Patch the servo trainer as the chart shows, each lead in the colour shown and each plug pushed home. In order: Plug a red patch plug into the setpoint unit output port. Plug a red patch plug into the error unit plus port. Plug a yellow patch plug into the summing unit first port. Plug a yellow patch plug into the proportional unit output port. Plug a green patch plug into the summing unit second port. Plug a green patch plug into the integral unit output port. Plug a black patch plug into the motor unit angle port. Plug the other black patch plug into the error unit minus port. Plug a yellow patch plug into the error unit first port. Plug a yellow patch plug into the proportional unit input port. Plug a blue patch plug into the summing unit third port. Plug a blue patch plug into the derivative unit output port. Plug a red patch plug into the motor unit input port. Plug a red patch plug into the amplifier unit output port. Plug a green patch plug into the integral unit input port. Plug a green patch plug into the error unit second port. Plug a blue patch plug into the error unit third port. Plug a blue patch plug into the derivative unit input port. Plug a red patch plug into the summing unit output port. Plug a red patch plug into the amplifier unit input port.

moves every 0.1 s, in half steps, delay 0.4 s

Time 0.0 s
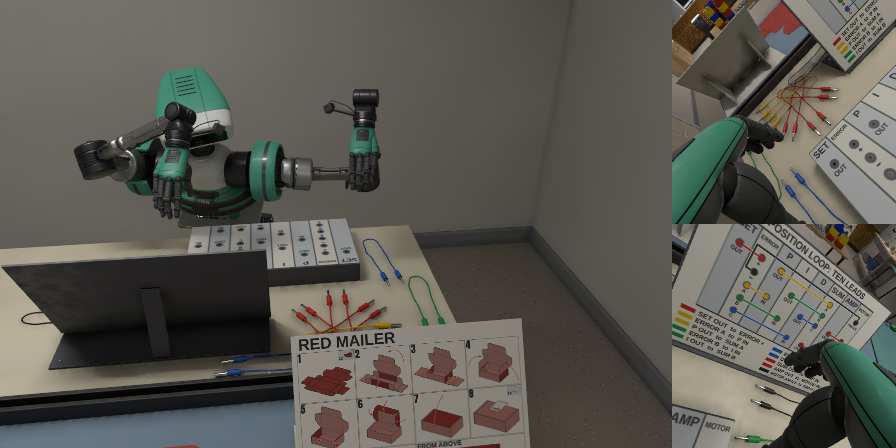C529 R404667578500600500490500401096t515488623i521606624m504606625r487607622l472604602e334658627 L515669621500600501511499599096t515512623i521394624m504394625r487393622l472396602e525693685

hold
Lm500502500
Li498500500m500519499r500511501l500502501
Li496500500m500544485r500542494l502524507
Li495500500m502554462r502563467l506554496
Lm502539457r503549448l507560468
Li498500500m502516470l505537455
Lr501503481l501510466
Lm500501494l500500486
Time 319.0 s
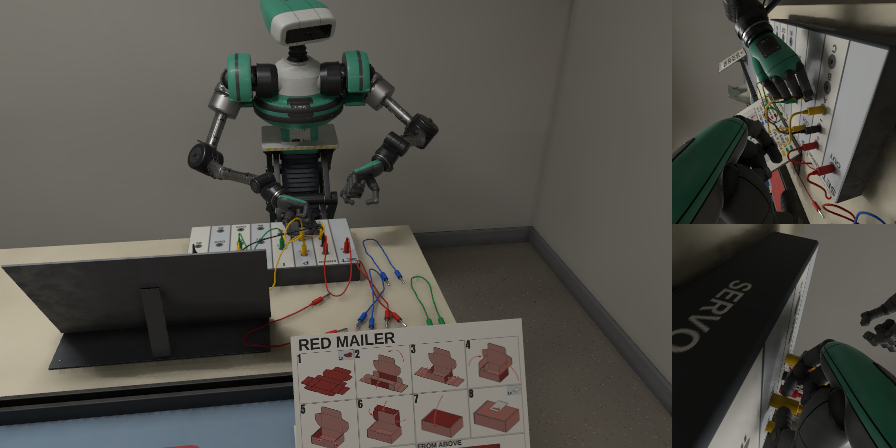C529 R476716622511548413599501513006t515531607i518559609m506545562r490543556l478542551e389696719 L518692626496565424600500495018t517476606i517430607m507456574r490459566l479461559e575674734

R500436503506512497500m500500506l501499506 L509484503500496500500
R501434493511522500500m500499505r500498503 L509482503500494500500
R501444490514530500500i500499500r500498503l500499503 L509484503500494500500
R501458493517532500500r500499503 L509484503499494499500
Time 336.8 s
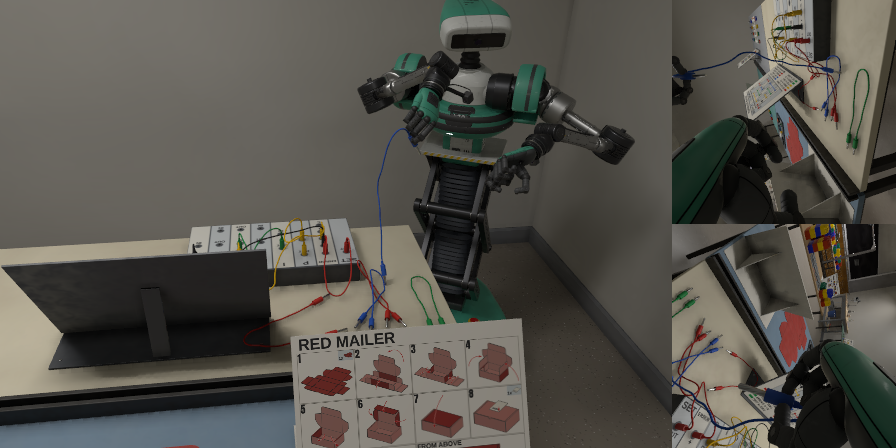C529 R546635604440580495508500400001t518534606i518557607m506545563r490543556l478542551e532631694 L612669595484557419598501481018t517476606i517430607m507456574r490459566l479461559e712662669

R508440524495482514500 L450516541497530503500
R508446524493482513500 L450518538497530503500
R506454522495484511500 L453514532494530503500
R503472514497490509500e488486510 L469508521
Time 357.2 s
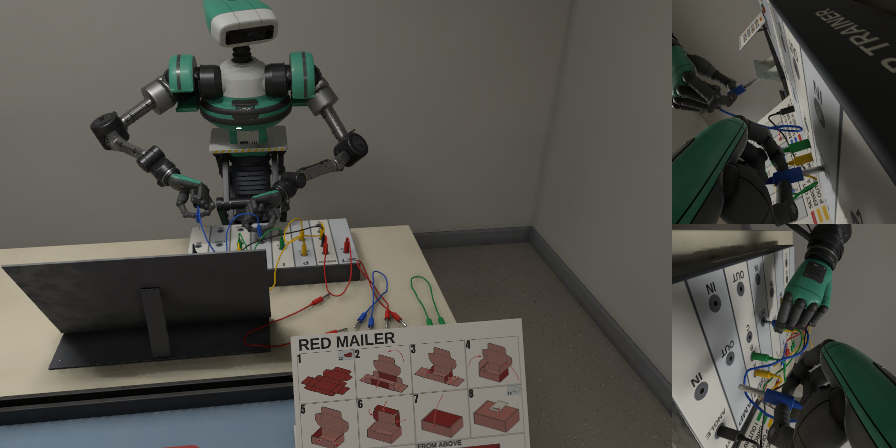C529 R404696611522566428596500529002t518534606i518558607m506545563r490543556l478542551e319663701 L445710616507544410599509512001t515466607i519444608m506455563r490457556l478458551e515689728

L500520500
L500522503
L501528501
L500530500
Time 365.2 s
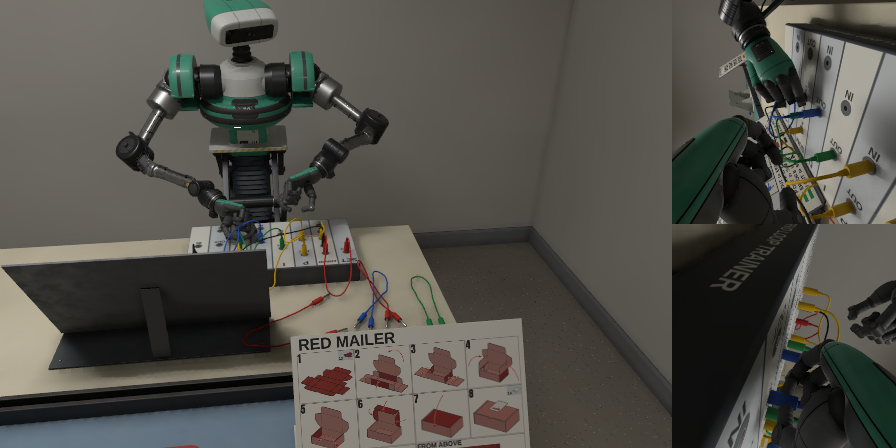C529 R431716613514546412599495513001t515535605i519557608m506545563r490543556l478542551e335683701 L472696620496565425600501495014t517474606i517433607m506457574r490460566l478461560e532669728

Rt501505498i501495498 L503490500
Rt500499500i500501500 L504484501500496500500
R499506501 L507480501500492500500
R499502507t500498500i499502500 L510478501500492500500
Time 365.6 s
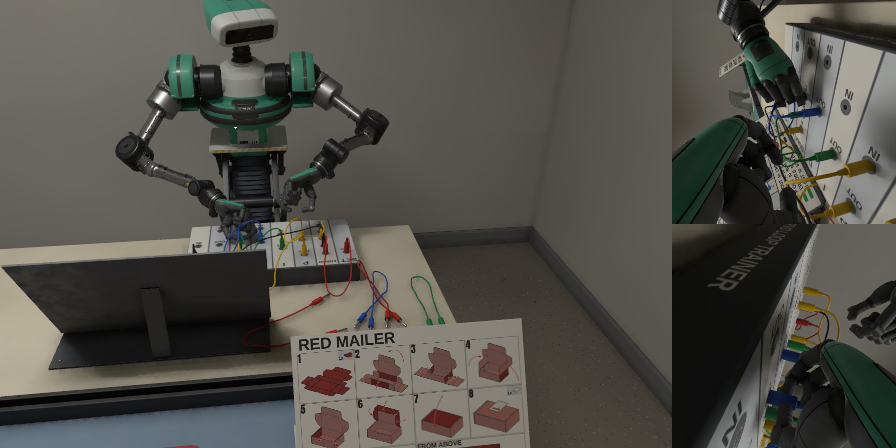C529 R431716613514547413599496513001t515535606i519557608m506545563r490543556l478542551e335683701 L472696620496565425600501495014t517474606i517433607m506457574r490460566l478461560e532669728

R498494517t500497500i499502500 L507478501500492500500
R495484528t500494500i499507499m500500502r500499502l500499501 L506478503499492501500
R491476536t501494500i499508499m500499506r500497503 L507476504497492500500
R487458529500500503500t502496501i499506500m500498507r500498506l501498505 L510478504499492499500
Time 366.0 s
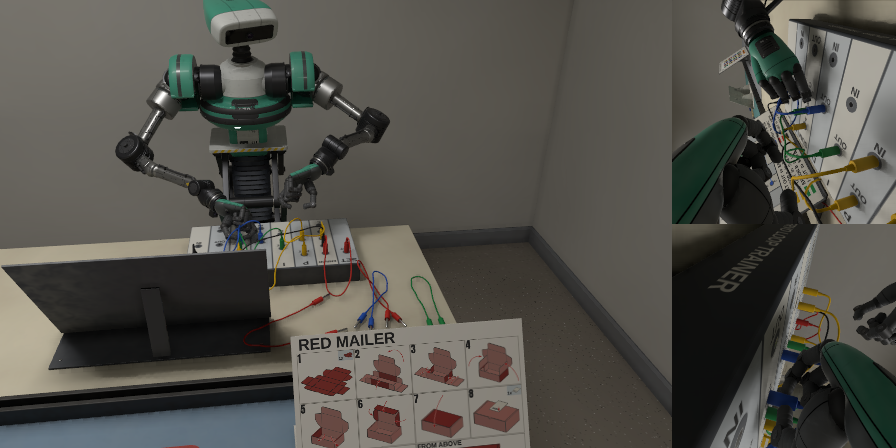C529 R431716614514547413599496513003t515534606i519559608m506545563r490543556l478542551e335683702 L473693620499565424600500498017t517476606i517430607m506457574r490460566l478461560e533667729

R479442516502504507500m500499507r500499504l501499504 L510478504499494499500
R470428502510510507500m500500505r500500503l501499506 L510480504499494501500
R464426494517518505500m500501504r500501504 L511480503499492501500
R466434490523524502500l500499503 L510478504500492500500
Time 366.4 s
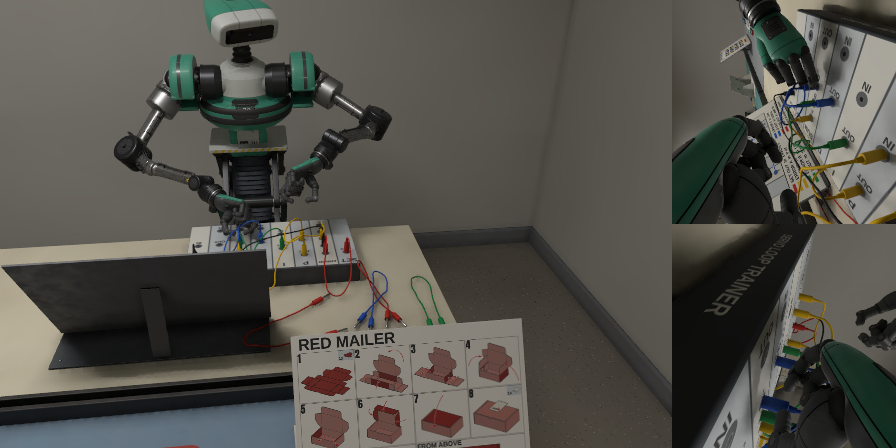C529 R430713619513547413599496513012t515528606i518565607m506544565r490541557l478541551e332684705 L475688620503564424600500504017t517476606i517430607m506457574r490460566l478461560e535666730

R471450492526528502500r500500502 L511478503499492499500
R471458492525530499500r500500502l500500501 L513480504499492499500
R471462492525530496500 L514482505497492500500
R470466491525530496500 L514482505499492501500
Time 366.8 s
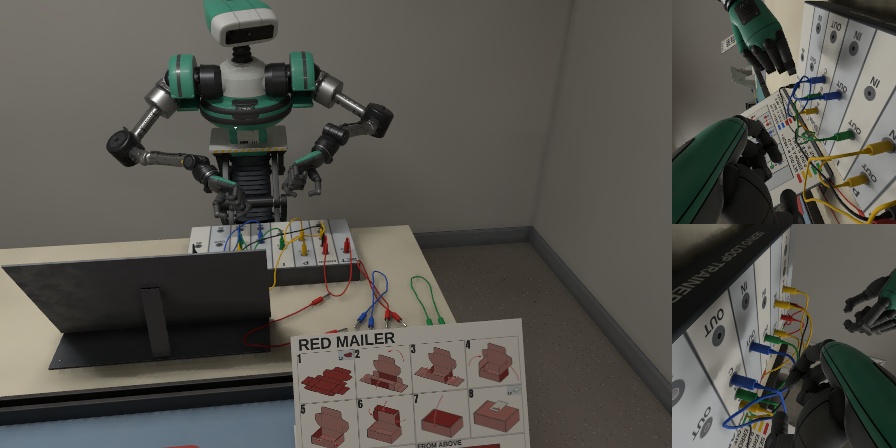C529 R424700620505553415600499506014t517526607i517568608m506543573r490540563l479539558e327679703 L478684621507564423600501509017t517476606i517430607m506457574r490460566l478461560e536664731

R469468490524530495500 L513482504500492500500
R469470490525530494500 L514482505499492499500
R466472490525530491500 L514482505499492499500
R464470488522528491500 L516482507499492499500
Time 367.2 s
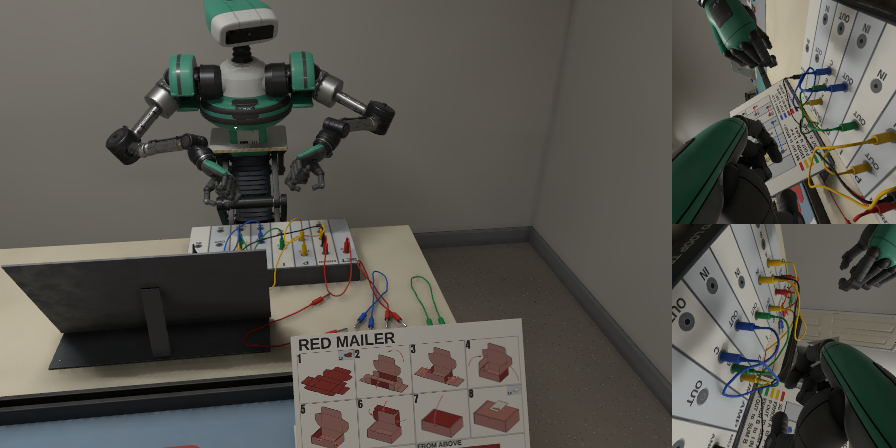C529 R417691619489567427599499484014t517526607i517568608m506544574r490541566l479539559e329675699 L481680622512563423599500515017t517476606i517430607m506457574r490460566l478461560e538662733

R463474490522528491500 L517482505497490500500
R460474490522530488500 L517484505499490501500
R459478488521530487500 L517486505500492500500
R457478487521528487500 L519488507499492499500
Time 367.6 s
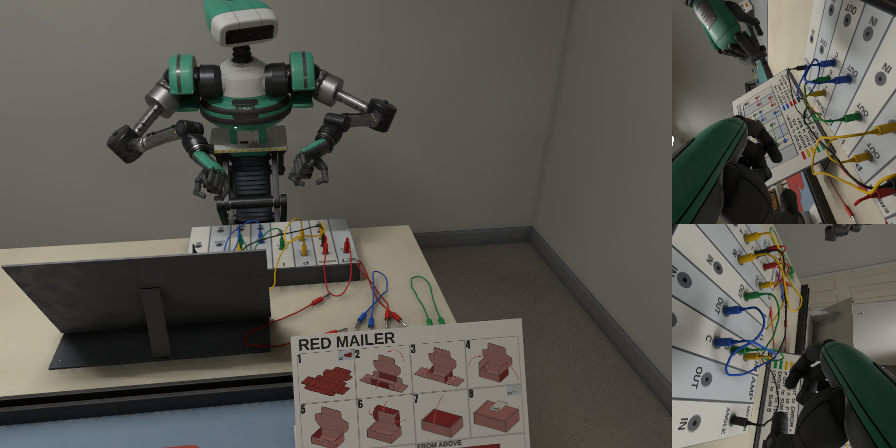C529 R410685617478580444593499463014t517526607i517568608m506544574r490541566l479539560e332672695 L484676623516562423598500521017t517476606i517430607m506457574r490460566l478461560e539660734

R456480489521528484500 L519488507499492499500
R454482487519530482500 L519488507500492500500
R453484486518530484500 L520486505499492499500
R452484487518530484500 L520488505499492499500
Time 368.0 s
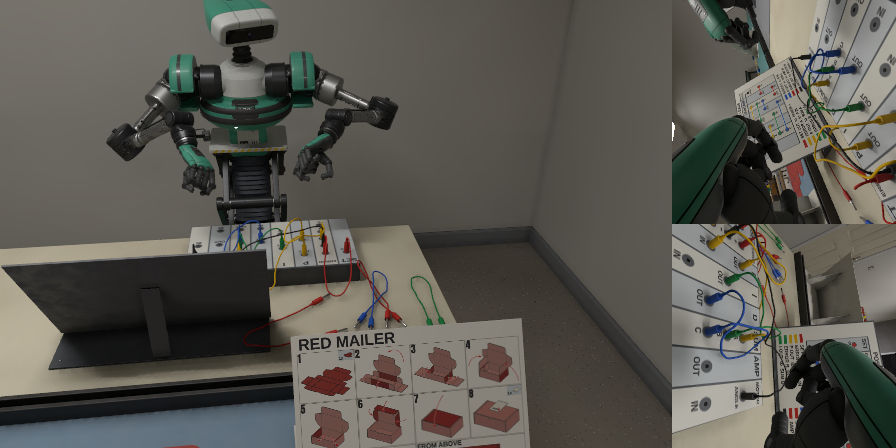C529 R401680615476590463583499444014t517526607i517568608m506544574r490541566l479539560e333670693 L488673624521562424596500527017t517476606i517430607m506457574r490460566l478461560e541659736

R452486487516528480500 L519490507500492500500
R447488486514528480500 L520492508499492501500
R447490486514530480500 L520492508497492500500
R446492485514530480500 L521492506499492499500
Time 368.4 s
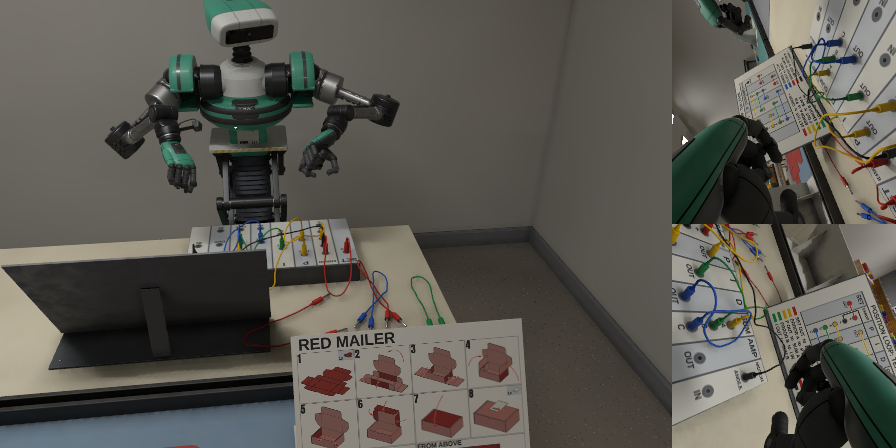C529 R391676613482597483567499425014t517526607i517568608m506544574r490541566l479539560e332667693 L492670625527560425594500534017t517476606i517430607m506457574r490460566l478461560e542657739

R444494486512528478500 L521490506499492499500
R443494485511528477500 L521492506499494499500
R443496485508528477500 L519494507500494500500
R452498487507524481500 L517494505500494500500
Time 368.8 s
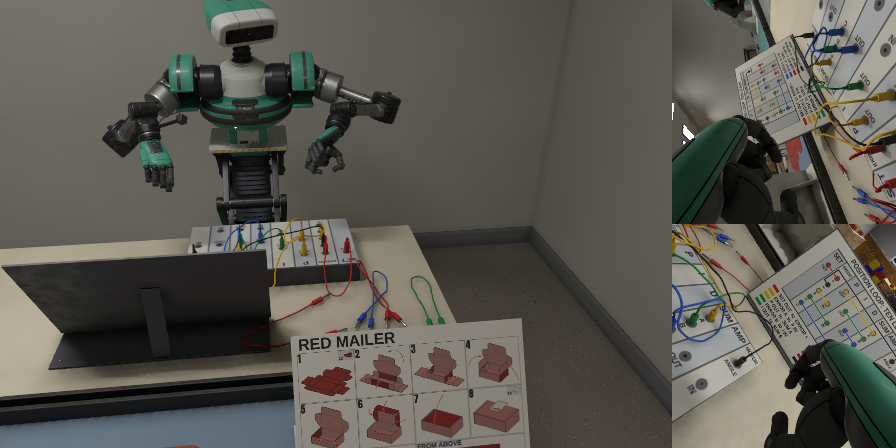C529 R380674611495600497549499413014t517526607i517568608m506544574r490541566l479539560e329666694 L497668627531560426592501539017t517476606i517430607m506457574r490460566l478461560e544655742

R466498492504518487500 L513496504
R484498496501510493500 L507498501500498500500
R496500499
hold
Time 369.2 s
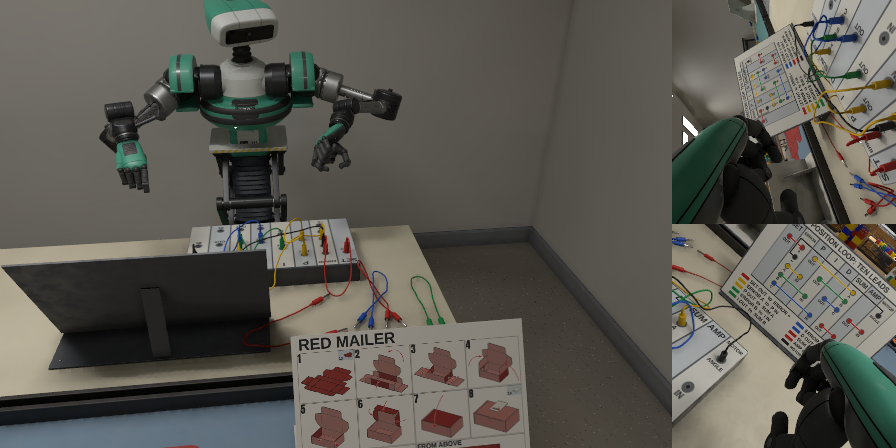C529 R370673608510599503532500405014t517526607i517568608m506544574r490541566l479539560e327667696 L501667628535559427590500543017t517476606i517430607m506457574r490460566l478461560e545654744

hold
hold
B503500505
B509502513
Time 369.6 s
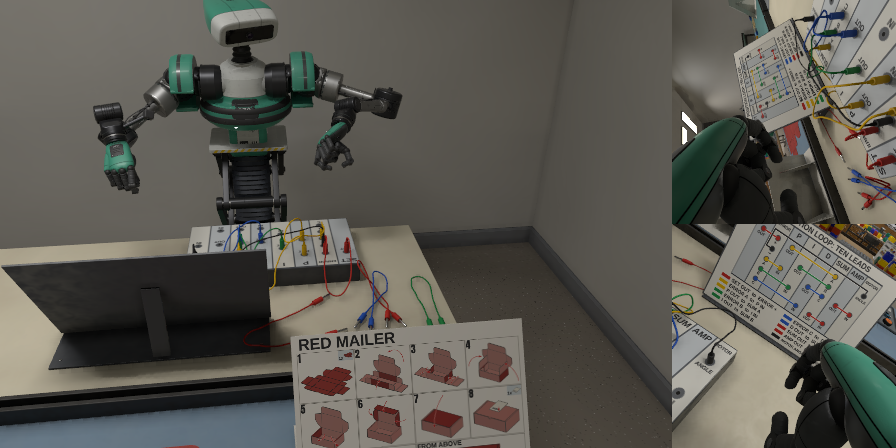C529 R366673607517598504524500403014t517526607i517568608m506544574r490541566l479539560e325667697 L503666628536559428589500545017t517476606i517430607m506457574r490460566l478461560e545653745

B515504523
L504504496 B521506532
L506504497500500500500 B527507541
B531508548
B534509553
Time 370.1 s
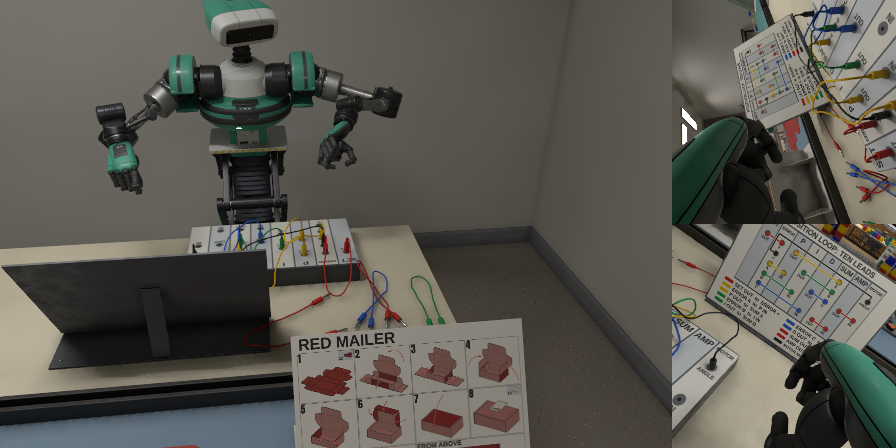C529 R370672604517598504526499404014t517526607i517568608m506544574r490541566l479539560e327667694 L506665629538559429588500547017t517476606i517430607m506457574r490460566l478461560e546653746

B537511557
B539511560
B539511561
B538511560
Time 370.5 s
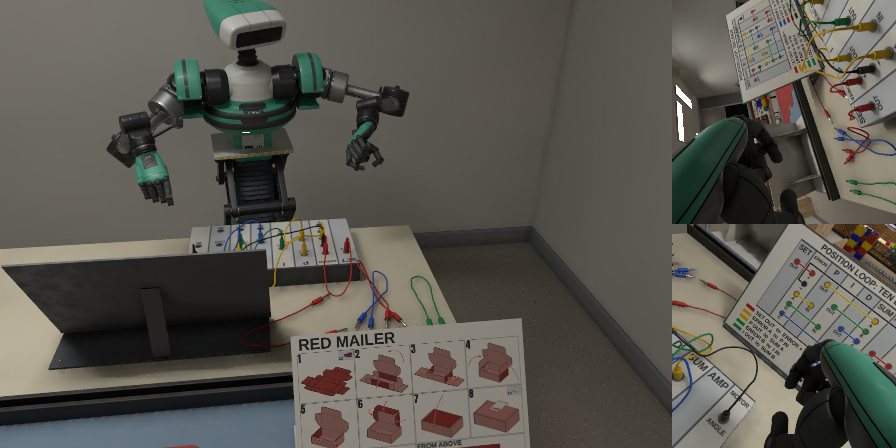C529 R396673587516599506538500408014t517526607i517568608m506544574r490541566l479539560e340667673 L528666629547559434581500558017t517476606i517430607m506457574r490460566l478461560e552653750

B536511557
R497496503500500500500 B534510552
B530508546
R499498501 B526507539
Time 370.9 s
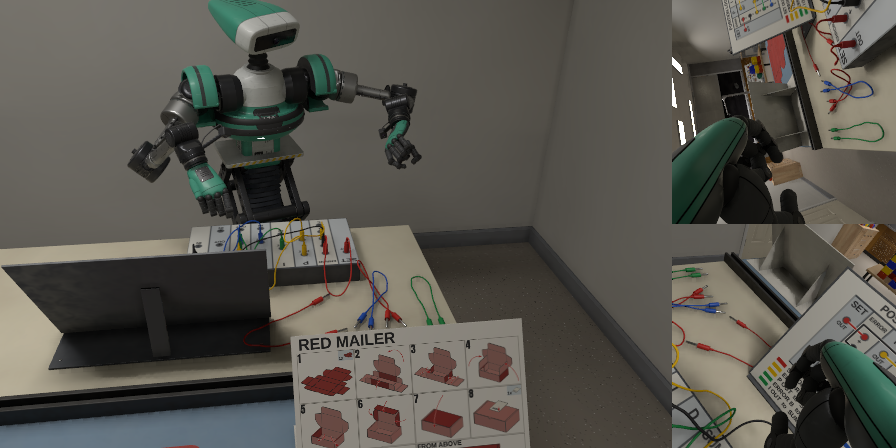C529 R441673568514599509556500417014t517526607i517568608m506544574r490541566l479539560e372667640 L562666636559559445569500573017t517476606i517430607m506457574r490460566l478461560e561653761

B520505531
B514504522
B508502512
hold
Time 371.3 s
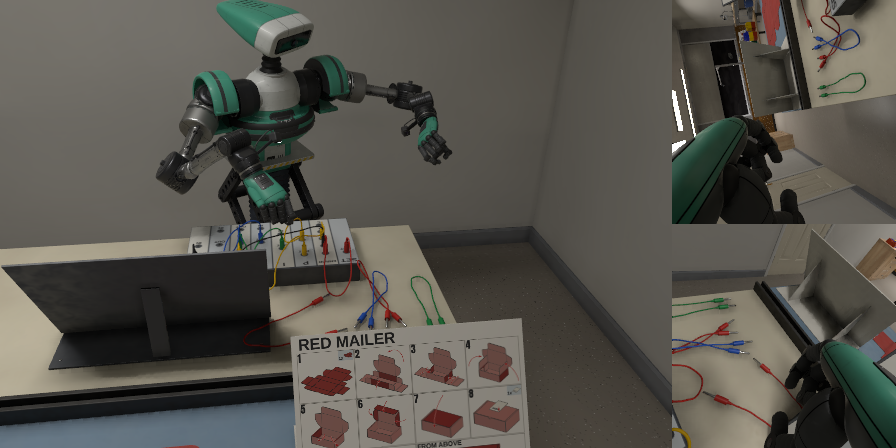C529 R470673562513599511566500425014t517526607i517568608m506544574r490541566l479539560e390667625 L582666644565559452559500581017t517476606i517430607m506457574r490460566l478461560e565653766

hold
hold
hold
hold
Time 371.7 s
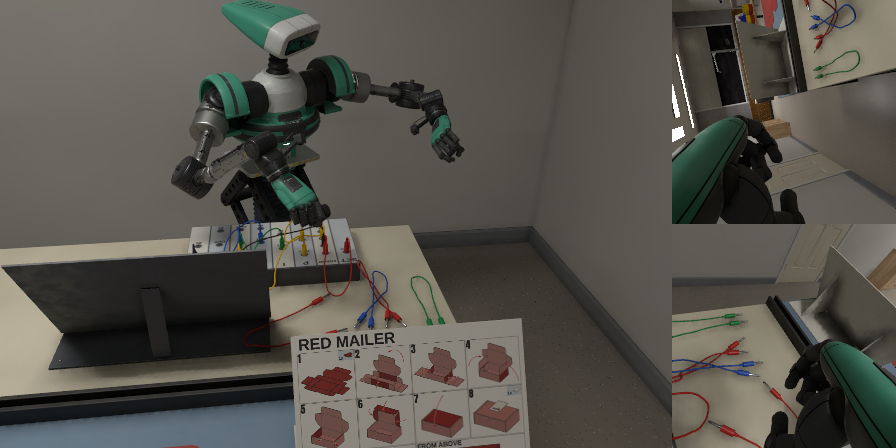C529 R484673560512599512570500428014t517526607i517568608m506544574r490541566l479539560e403667617 L591666648568559456554500584017t517476606i517430607m506457574r490460566l478461560e568653770

R501520501503500497500
R497542503505500494500
R494568503510500490500
R496584504512500487500
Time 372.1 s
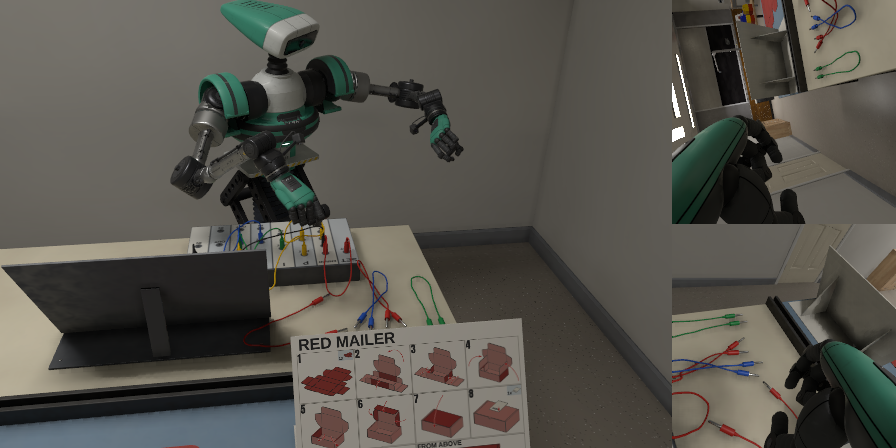C529 R483673560512599512570500428014t517526607i517568608m506544574r490541566l479539560e403667617 L590666648568559456554500584017t517476606i517430607m506457574r490460566l478461560e568653770

R499596504512500487500
R499598504512500487500
R497598503514502485500
R499596501514502485500
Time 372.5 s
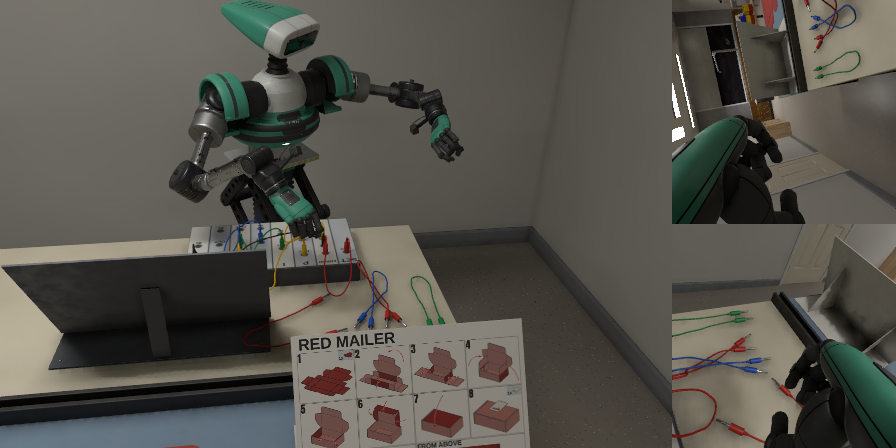C529 R483684561518597517570500428014t517526607i517568608m506544574r490541566l479539560e401671619 L590666648568559456554500584017t517476606i517430607m506457574r490460566l478461560e568653770

R499596501512500487500
R499594501512500487500
R499578501511502488500
R500556500507502493500
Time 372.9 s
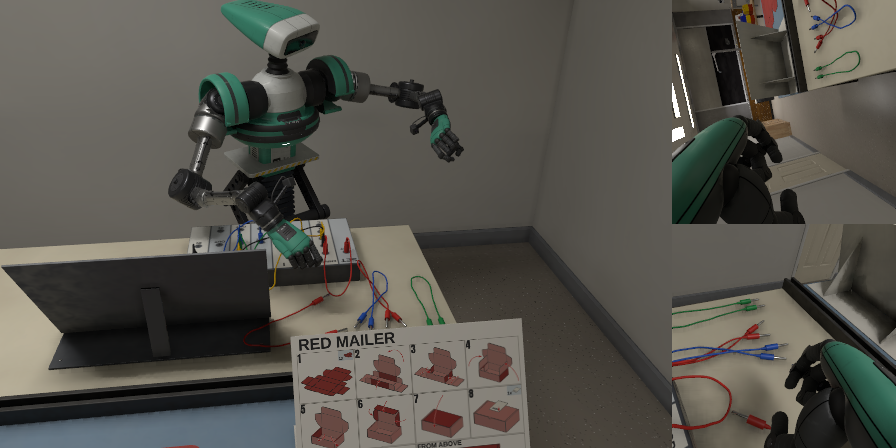C529 R483704562527593526570500428014t517526607i517568608m506544574r490541566l479539560e398680625 L590666648568559456554500584017t517476606i517430607m506457574r490460566l478461560e568653770

R500528500
R500508500500500497500
hold
R500498500500500500500
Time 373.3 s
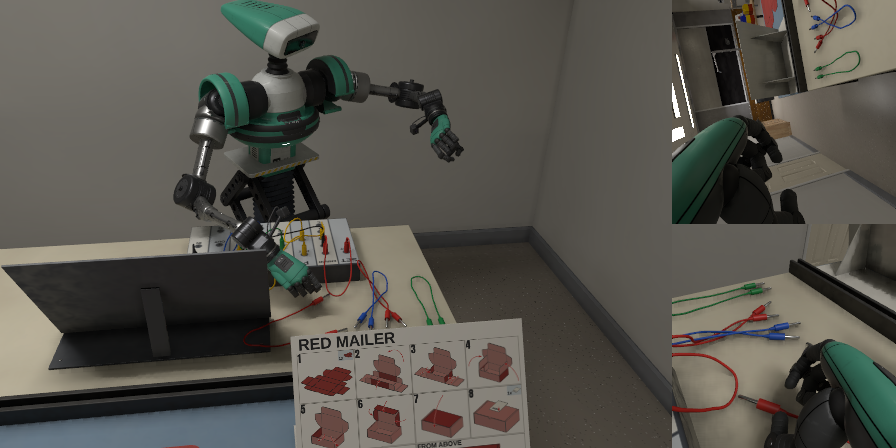C529 R483723562535587535569501428014t517526607i517568608m506544574r490541566l479539560e400687630 L590666648568559456554500584017t517476606i517430607m506457574r490460566l478461560e568653770

R500500500
R504508501503500503500
R511518503504500504500
R518526504506500505500
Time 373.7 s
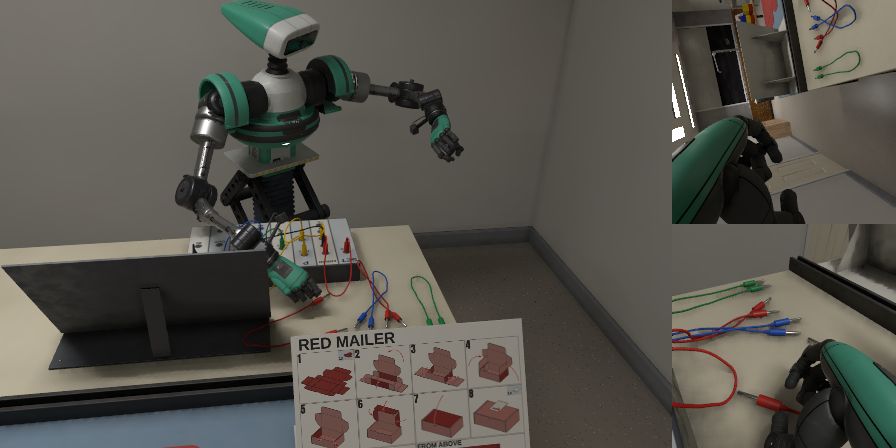C529 R483724562536586535569500428014t517526607i517568608m506544574r490541566l479539560e400687631 L590666648568559456554500584017t517476606i517430607m506457574r490460566l478461560e568653770

R520532505507500507500
R516530504
R507524501
R501518501
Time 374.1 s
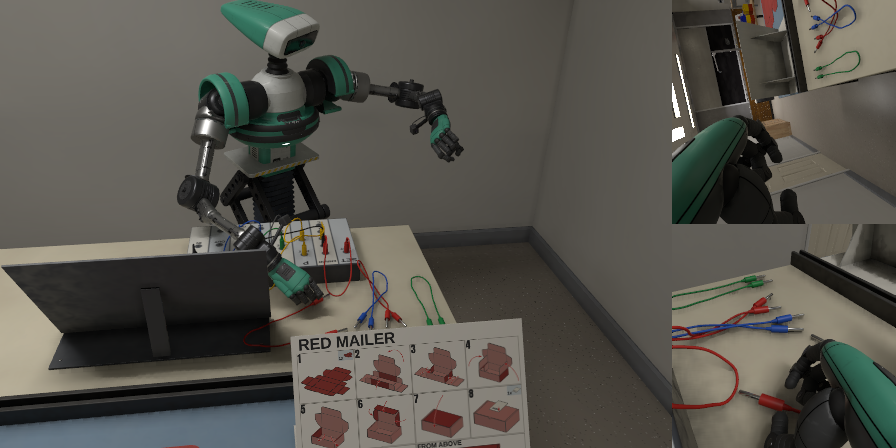C529 R485727563534586537569503428014t517526607i517568608m506544574r490541566l479539560e402687630 L590666648568559456554500584017t517476606i517430607m506457574r490460566l478461560e568653770

R500516500
R500514500
R500510500
hold
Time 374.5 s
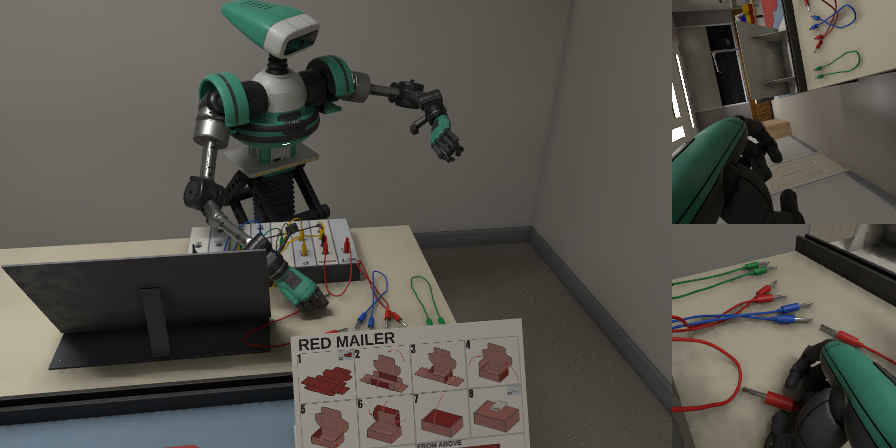C529 R487733564532586539569507428014t517526607i517568608m506544574r490541566l479539560e406687630 L590666648568559456554500584017t517476606i517430607m506457574r490460566l478461560e568653770

hold
hold
hold
R499504501501500501500
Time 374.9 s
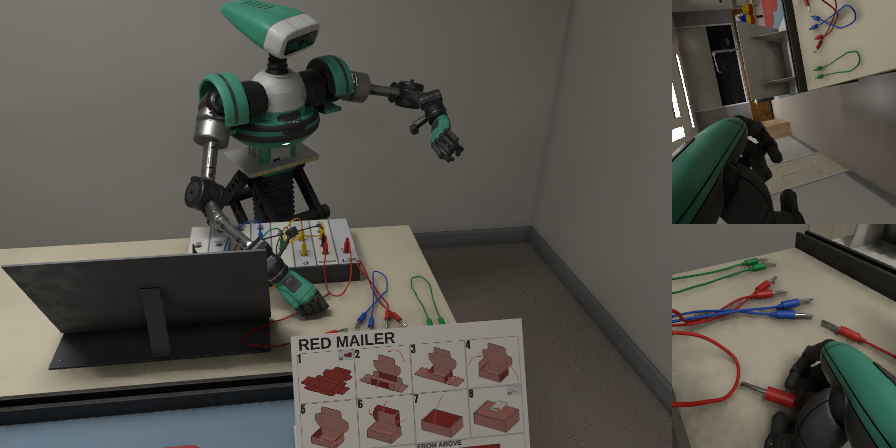C529 R487735563532586539569506428014t517526607i518567607m506544574r490541566l479539560e407687630 L590666648568559456554500584017t517476606i517430607m506457574r490460566l478461560e568653770

Rt501504500i500497501
Rt501505500i500496501
Ri500495501
Ri500495500
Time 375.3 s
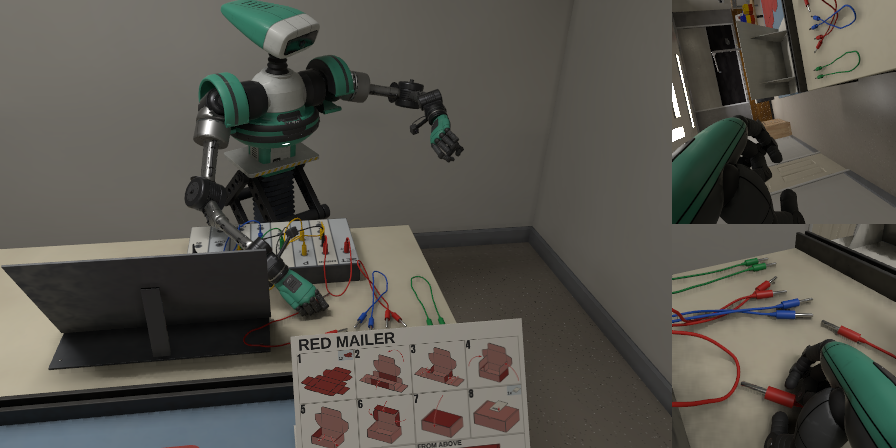C529 R487735563532586539569506428014t517526607i518567607m506544574r490541566l479539560e407687630 L590666648568559456554500584017t517476606i517430607m506457574r490460566l478461560e568653770

Rt500502499i501495500
Ri501495500
Rt500503500i501496501
Rt500499500i500499500
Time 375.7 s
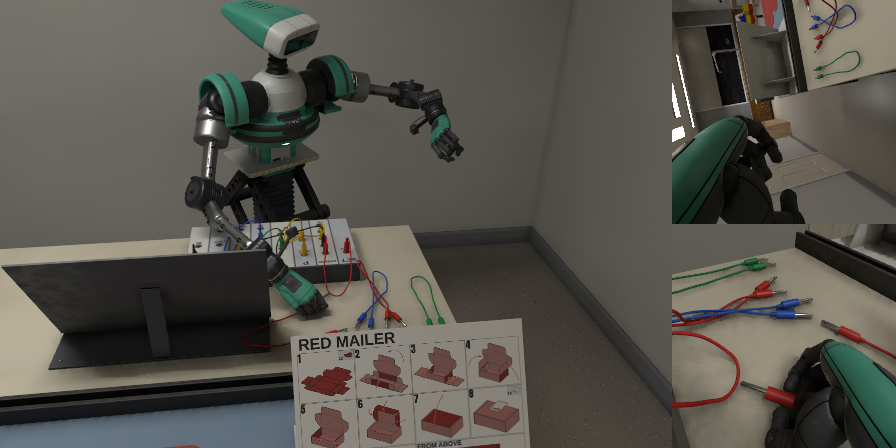C529 R487735563532586539569506428007t518531607i518563608m506544574r490541566l479539560e407687630 L590666648568559456554500584017t517476606i517430607m506457574r490460566l478461560e568653770

Rt501508496i501493496m500500498r500500498l500500499
Rt501515492i502487492m500500497r500500497l501500497
Rt502518490i503484490m500500497
Rt502517491m500500497r500500497l501501497
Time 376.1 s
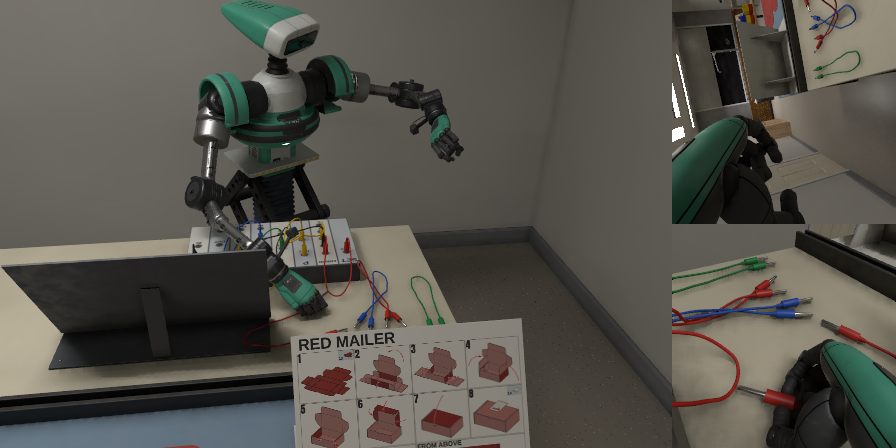C529 R487735563532586539569507428003t518532607i519558608m506544574r490541566l479539560e407687630 L590666648568559456554500584017t517476606i517430607m506457574r490460566l478461560e568653770

Rm500500497r500500497
Rm500500497l500500498
Rm500500497r500500497l500500498
hold
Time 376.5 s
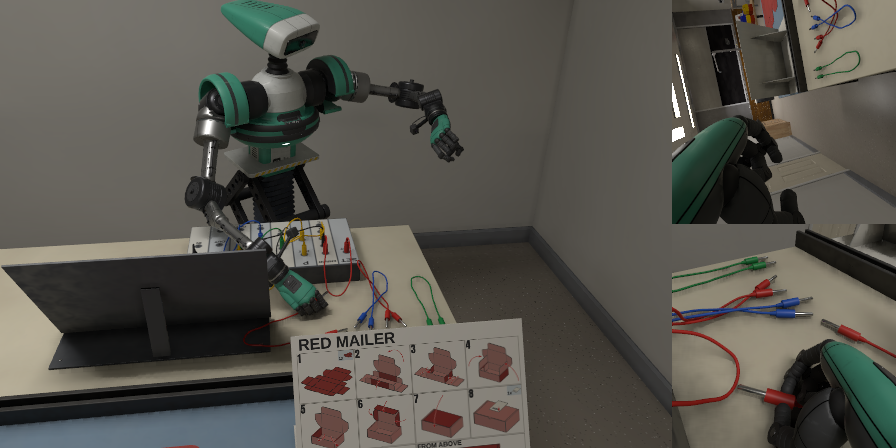C529 R487736563532586539569507428001t518534606i519557607m506544571r490541563l479539557e407687630 L590666648568559456554500584017t517476606i517430607m506457574r490460566l478461560e568653770

Rm500500497r500500497l500501498
hold
Rm500500497r499501498l500501498
R500496500
R500486500499498501500
R501466501493496499500t502514492i503486492m500501499r500501499l500501499
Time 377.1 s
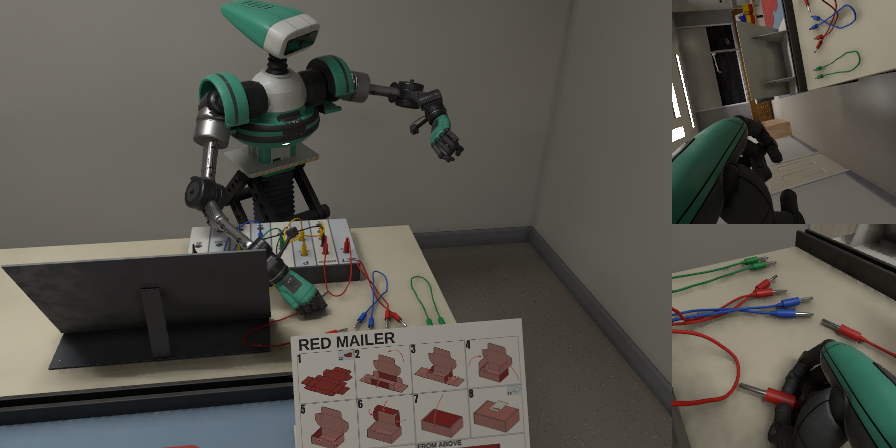C529 R487735564532586539569507428001t518535606i519557607m507544565r491541558l479541553e407687630 L590666648568559456554500584017t517476606i517430607m506457574r490460566l478461560e568653770

R500444503486492500500t501509495i502490495m500501499
R500422506482484505500t501507497i502492497r500501499
R503406511480480509500t501508496i502491496r500501499
R506396517479478513500t501511495i501489494
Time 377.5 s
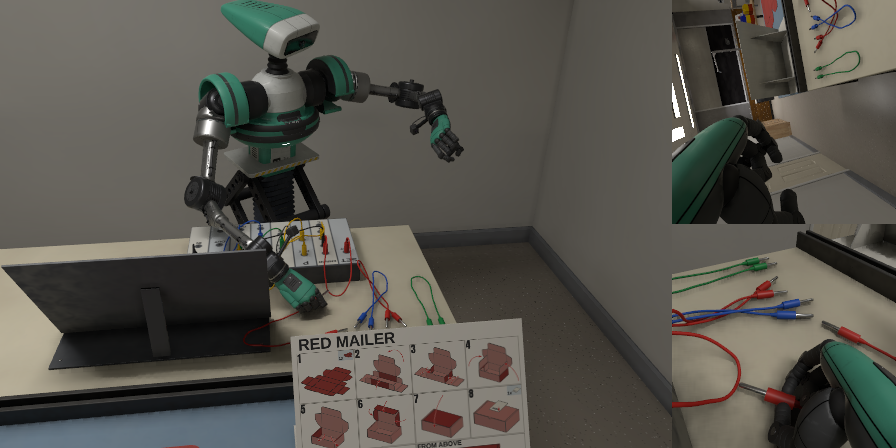C529 R487732564531587538570506429001t518535606i519557607m507544563r490542557l478542551e406687630 L590666648568559456554500584017t517476606i517430607m506457574r490460566l478461560e568653770

R509394522479476513500t501512493i501488492
R511394527481476515500t502514492i503486491
R509394528481478515500t502516491i503485490
R511394529479478513500t502517490i501484489
